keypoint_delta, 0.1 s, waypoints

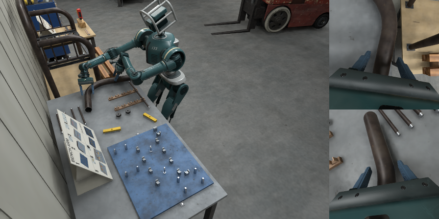R -622 1061 1387, 11 78 -61, -98 0 -18, 74. L -437 1045 1590, -48 87 -14, -29 0 96, 74. Base. Camera 1100, -1 67 75, 100 1 0

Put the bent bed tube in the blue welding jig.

R500465500500500500500500500 L500470460500500500500500500 B500500500
